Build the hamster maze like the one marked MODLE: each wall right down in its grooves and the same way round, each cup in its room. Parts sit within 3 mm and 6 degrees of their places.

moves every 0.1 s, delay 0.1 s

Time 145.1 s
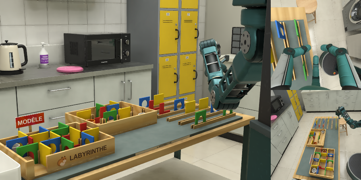C513 R601583628547588508508505400034t500475653i522512653m478513652e580572554

B543501540
R497504505 B553502552
R496503503500499499500 B558503554
B559503552
R500498498500500500500 B556503549
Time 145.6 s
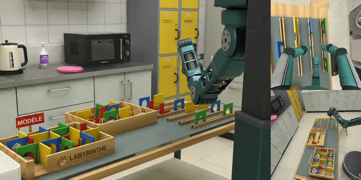C513 R574584652546588514521504402034t500475653i522512653m478513652e566573572

B548503542
B536503533
B522502521
R502498497
R504497497
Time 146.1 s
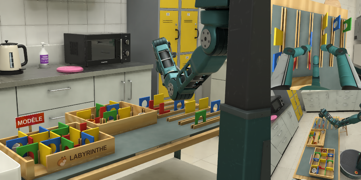C513 R548584669544588518531504405034t500475653i522512653m478513652e547572590

hold
hold
hold
hold
hold
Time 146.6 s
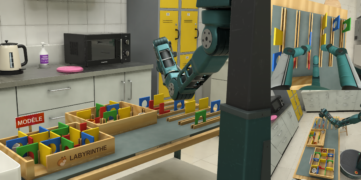C513 R550584668544588519531504405034t500475653i522512653m478513652e547573590

hold
R493501503499497501500 B500500500
R483503509499494502500
R474504514498492503500
R468505516497490504500
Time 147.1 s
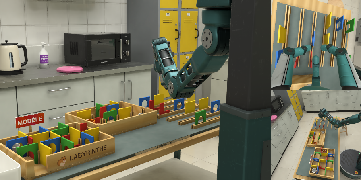C513 R544585672540589520538503408034t500475653i522512653m478513652e546570592

R463506518497487504500
R460507520497486504500
R459507521496486504500
R460508521496486505500
R466514518497488504500
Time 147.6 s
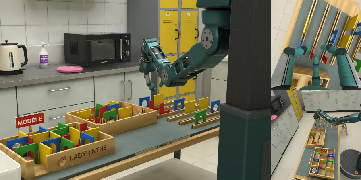C513 R524588681531593521557500418034t500475653i522512653m478513652e541560596

R474519514498491503500
R484521508499494502500
R493518504
R498511501
hold
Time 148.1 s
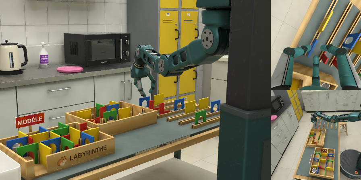C513 R514597686525594521566500425034t500475653i522512653m478513652e537550600

R500501500
hold
hold
R500506501t500503500i497498500m501499501
R499512502t500505500i495497500m503498501
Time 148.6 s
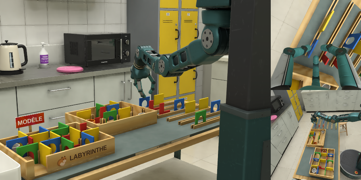C513 R514598686524594522566500425034t500475653i522512653m478513652e538551600

R499513501t500505500m504498500
R499512500500499500500t500505500i495497500m505497500
R500510500t500505500i495497500m505497500
R500506500t500505500i495497500m505497500
R500503500t500505500i495497500m505497500
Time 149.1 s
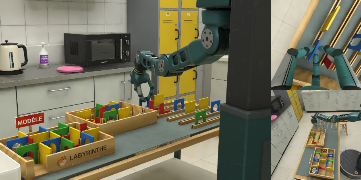C513 R514604687524594522567500426018t500483653i514508653m484509653e537551600

Rt500505500i495497500m505497500
R500500500t500505500i495497500m505497500
Rt500500499i499500499m505497499
Rt500500499m506497499
Rm506497499
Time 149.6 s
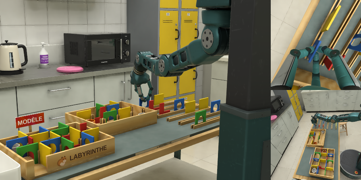C513 R514605686524594522567500426009t500485653i511506653m491505653e538551600

Rt500509497i491495496m506496496
Rt500515493i483490491m513492491
Rt500520490i479488487m518489486
R500498500i483490488m517490487
R500489500t500518490i482490487m518490487
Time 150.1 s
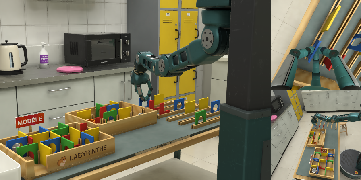C513 R514605687524594522567500426002t500487653i506503651m494504651e538551600

R500478500
R500465500
R499457498
R492457492500495500500
R484463485500489500500
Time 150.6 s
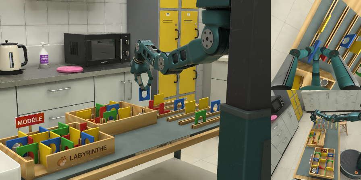C513 R513586685523595523569501427002t500487653i506503651m494504651e537548601

R478479480500484500500
R474493477500481500500
R473501475499481500500
R472500475499481500500
R473500476500481500500
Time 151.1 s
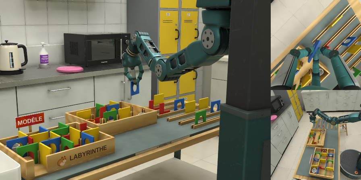C513 R499581673515594529589501454002t500487653i506503651m494504651e533556595

R472501475500480501500
R473500475499480501500
R473500476499481500500
R473500476500481500500
R473500476500481501500
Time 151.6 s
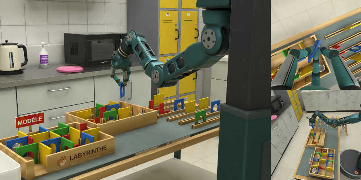C513 R484581660503594533599501489002t500487653i506503651m494504651e530561591

R473500476500481501500
R473500476499480501500
R473500476499480500500
R473499476500481500500
R473500476500481501500
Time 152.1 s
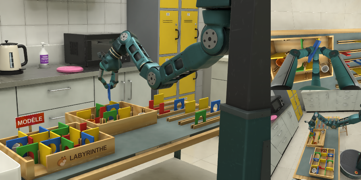C513 R470581648491594532598502522002t500487653i506503651m494504651e526561588

R473500476499481501500
R473500476499480500500
R473500476499481500500
R475501478499482501500
R477502481500484501500
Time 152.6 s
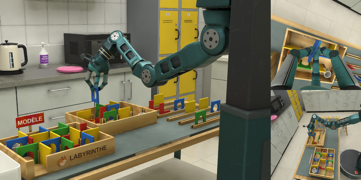C513 R455581635480595526584503554002t500487653i506503651m494503651e520558585

R483504485500488500500
R488504489500491500500
R494502494
hold
hold
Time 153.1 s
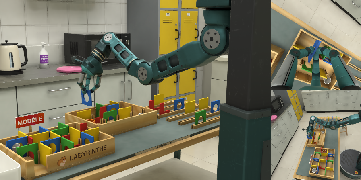C513 R448583629476594522573503568002t500487653i506503651m494504651e516556584

hold
R500506501499500502500
R499512501499500503500
R500516501499500502500
R500516501
R500518500
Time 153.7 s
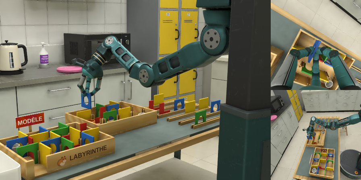C513 R448588629473594521573506568002t500487653i506503651m494503651e518559583

R500518500
R500518499
R500519499
R500518500
R500517500
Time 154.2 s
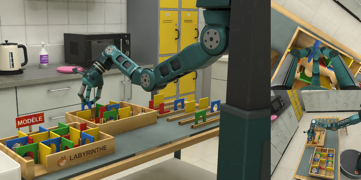C513 R448597629473594521573506568002t500487653i506503651m494503651e519562582

R500513500
R500509500
R500504500
hold
hold
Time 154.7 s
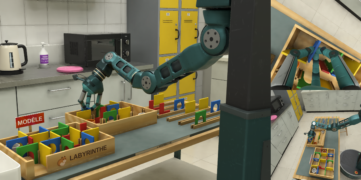C513 R448603629473594521573506568002t500487653i506503651m494503651e520564581

R500501500t500514493i487492491m513492491
Rt500505498i495497497m505497497
Rt500499500i501500500m499500500
Rt500499500i501501500m499501500
R500500500t500499500i501501500m498501500
R500498500t500499500i502501500m498501500
R500489500t500495499i506504500m493504500
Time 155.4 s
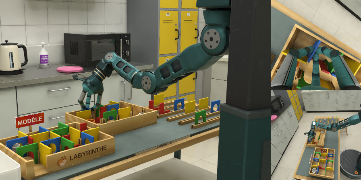C513 R448603629473594521573506568007t500483654i508505651m491505652e520564581

R501478502500501500500t500489498i513507500m488507500
R508470507500504501500i512507501m488507501
R517469514500509501500t500496500
R526480521500514502500
R532492527500517503500
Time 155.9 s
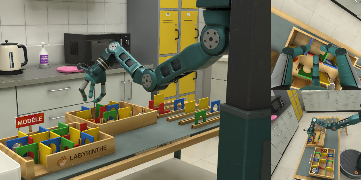C513 R455590635474593524581507558033t500474652i521512652m479512652e522563584

R535500530500519503500
R535500531500519502500
R535500530501519502500
R535500530501519503500
R536501530501520503500
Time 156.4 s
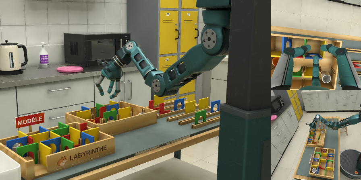C513 R472590650479592532595511530033t500475653i521512652m478512652e531568586

R535500530502520502500
R535500530502519502500
R535500530502519502500
R535500530502519502500
R534500530502519501500
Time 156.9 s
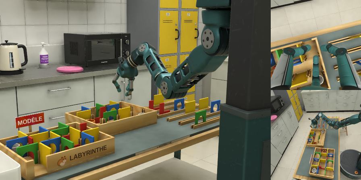C513 R491590666488591540599516495033t500475653i521512652m478512652e539571588

R534500530503519501500
R535500530503519502500
R535500530503519502500
R534499530503519501500
R534500530503519500500
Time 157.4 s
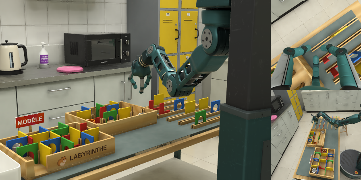C513 R510590683500589546590520462033t500475653i521512652m478512652e545570592

R535500530503519500500
R535500530503519501500
R534502529503519501500
R529510526503517500500
R523518521503513500500
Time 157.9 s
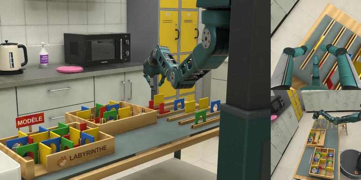C513 R530592700517586547569523432033t500475653i521512652m478513652e549561599

R514523512502508500500
R505522504
R500513500
hold
hold
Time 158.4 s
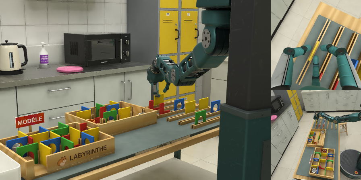C513 R534600703521586547564525428033t500475653i521512652m478513652e550560599

hold
hold
R499506500t500505500i497498500m504498500
R499512501499501499500
R499514501t500506500i496498500m504497500
R500511500t500505500i496498500m505497500
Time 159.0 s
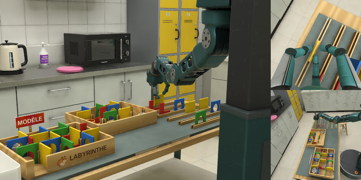C513 R534603703522586546564523427026t500479653i519511652m481511653e550560600

R500509500t500505500i496498500
R500506500t500505500i496498500m505497500
Rt500505500i496498500m505497500
Rt500506500i496498500m505497500
R500500500t500501499i496498500m505497499
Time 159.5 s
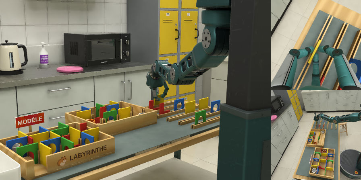C513 R534606703522586546564523427012t500486653i513507652m487507653e549559600

Rt500500499i496498500m506496499
Ri496498500m507496499
Ri496498500
Ri496498500m506496499
Ri496497500
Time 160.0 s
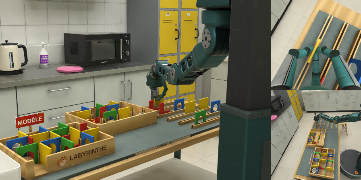C513 R534607703522586546564523427007t500484653i508504653m491505654e549559600

Rt500505498i497498498m507496496
R500499500t500512495i490494493m514492491
R500492500t500517491i483490487m521488485
R500483501t500519490i482490486m523487483
R500472501i483490487
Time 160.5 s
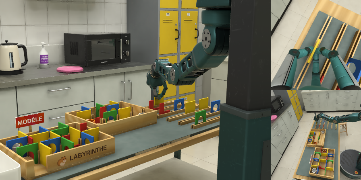C513 R534605703522586546564523427002t500485653i504503651m493504653e549560600

R499465501
R499464500i483490488
R500465500
R500472500
R500480500
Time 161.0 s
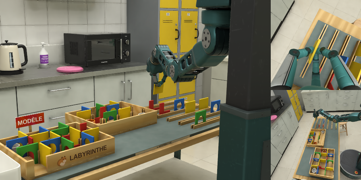C513 R534586704522586547564524427001t500486653i504503651m494504653e549556602

R500490500
hold
hold
R500499500
R500496500e500498499
R500490500e500491499
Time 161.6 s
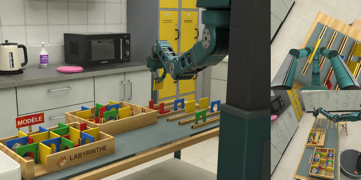C513 R534583704522586546564523427001t500486653i504503651m494504653e549554602

R500483500e500484499
R500476500e500480500
R500476499e500481500
R500480499e500482500
R500483500e500482499
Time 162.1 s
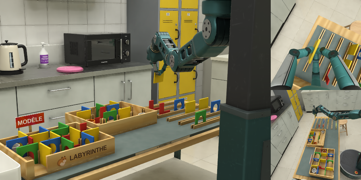C513 R534572703522586547564524427001t500486653i504503651m494504653e549546602

R500483500e500482499
R500481500e500481500
R500482500e500482500
R500483500e500483500
R500483500e500483500
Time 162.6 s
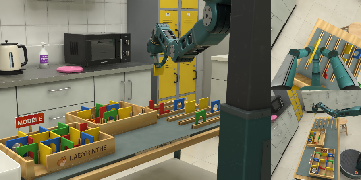C513 R534562703522586546564523427001t500486653i504503651m494504653e549535602

R500482500e500482500
R500481500e500482499
R500483500e500482499
R500483500e500482499
R500486500e500483499
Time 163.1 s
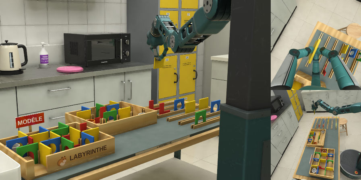C513 R534552704522586547564523427001t500486653i504503651m494504653e549525602

R500492500e501489498
hold
hold
hold
hold
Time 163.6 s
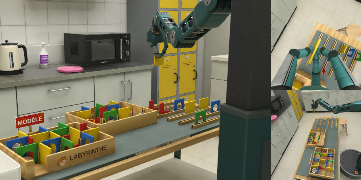C513 R534551704522586546564523427001t500486653i504503651m494504653e549522602

R499499499500499500500
R498501494500496500500
R496505487500493499500
R494508480499489499500
R491510475498486499500
R490511472498483498500
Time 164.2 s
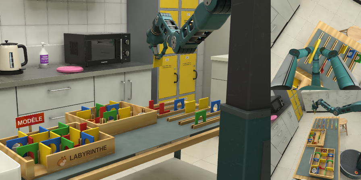C513 R531553697516586548573522436001t500486653i504503651m494504653e551532597

R489513470499482498500
R489513469499481498500
R489513469498481498500
R489513469498482498500
R490513469498482498500
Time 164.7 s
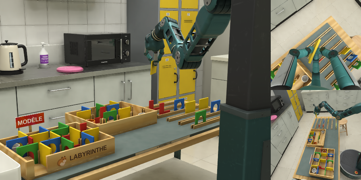C513 R525560681503587550591518464001t500486653i504503651m494504653e554545588

R489513469499481498500
R489513469499481498500
R489513469499482497500
R489513470499482497500
R489513469499481498500
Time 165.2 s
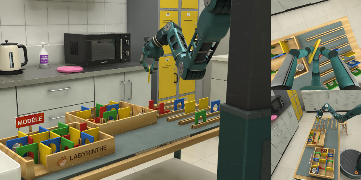C513 R520566666491587548599514493001t500486653i504503651m494504653e555552581

R489513469500481498500
R489513470500482498500
R489513469500482498500
R489513469500481497500
R489513469500481497500
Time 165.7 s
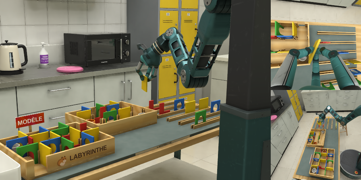C513 R513573649479587544596509527001t500486653i504503651m494504653e557558573

R488513470500482498500
R489513470501482498500
R490513472501483498500
R491512475501485499500
R493510481500488499500
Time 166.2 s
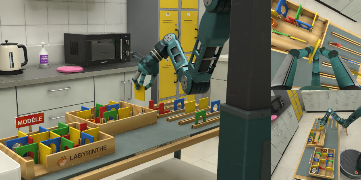C513 R507581631469588536580504560001t500486653i504503651m494504653e556563565

R495508487500491499500
R497505493
hold
hold
hold
